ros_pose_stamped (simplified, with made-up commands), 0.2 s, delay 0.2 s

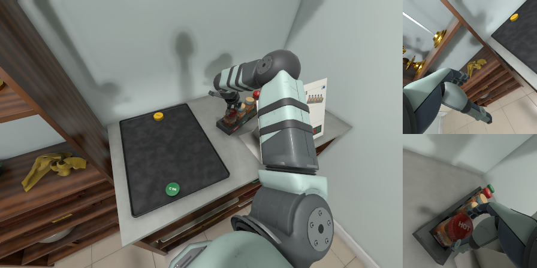R 495 -561 118, -1 0 -100, 18 -98 -1, 68, tips 12 -2 105, 20 78 105, 5 78 105, -8 34 53. L 378 228 322, 0 0 -100, -100 0 0, 81, tips 13 10 103, 18 -89 104, 3 -89 105, -11 -90 102. Base. Head -39 49. Camera 114 -49 641, 51 -41 -75, -63 -78 0
right_pose: {position: {x: 0.4954, y: -0.5606, z: 0.1181}, orientation: {x: -0.996, y: -0.093, z: 0.003, w: 0.002}}
right_gripper: {position: 0.0677}
right_thumb: {thumb_x: 0.0125, thumb_y: -0.0020, thumb_z: 0.1045}
right_index: {index_x: 0.0199, index_y: 0.0782, index_z: 0.1053}
right_middle: {middle_x: 0.0052, middle_y: 0.0784, middle_z: 0.1052}
right_ring: {ring_x: -0.0080, ring_y: 0.0336, ring_z: 0.0532}
left_pose: {position: {x: 0.3782, y: 0.2280, z: 0.3215}, orientation: {x: -0.706, y: 0.708, z: -0.001, w: 0.000}}
left_gripper: {position: 0.0806}
left_thumb: {thumb_x: 0.0126, thumb_y: 0.0103, thumb_z: 0.1033}
left_index: {index_x: 0.0177, index_y: -0.0890, index_z: 0.1043}
left_middle: {middle_x: 0.0034, middle_y: -0.0895, middle_z: 0.1053}
left_ring: {ring_x: -0.0106, ring_y: -0.0901, ring_z: 0.1021}
base: {forward: 0.0000, left: 0.0000, turn_left: 0.000}
head: {pan: -0.676, tilt: 0.849}

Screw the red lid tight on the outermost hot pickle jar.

right_pose: {position: {x: 0.4966, y: -0.5598, z: 0.1171}, orientation: {x: -0.946, y: -0.325, z: 0.002, w: 0.001}}
right_gripper: {position: 0.0663}
right_thumb: {thumb_x: 0.0124, thumb_y: -0.0003, thumb_z: 0.1045}
right_index: {index_x: 0.0198, index_y: 0.0785, index_z: 0.1052}
right_middle: {middle_x: 0.0052, middle_y: 0.0787, middle_z: 0.1052}
right_ring: {ring_x: -0.0081, ring_y: 0.0339, ring_z: 0.0545}
left_pose: {position: {x: 0.3792, y: 0.2276, z: 0.3213}, orientation: {x: -0.706, y: 0.708, z: 0.000, w: 0.000}}
base: {forward: 0.0002, left: 0.0002, turn_left: 0.000}
head: {pan: -0.674, tilt: 0.849}
